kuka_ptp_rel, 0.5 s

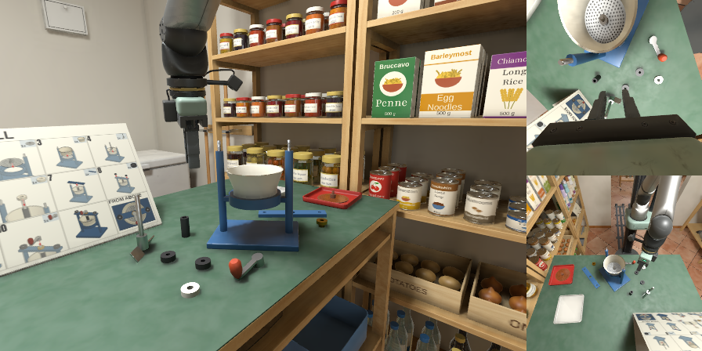R joints -1 34 -14 85 6 53 -77, 635 -108 201, 12 -7 -99, -88 45 -14, 28. Torso joints 579. Base. Camera 166 212 292, 65 -73 -22, -75 -66 -2

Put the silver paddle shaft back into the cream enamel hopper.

PTP_REL {A1 -1.52, A2 17.49, A3 2.80, A4 -27.41, A5 2.29, A6 16.34, A7 7.88}
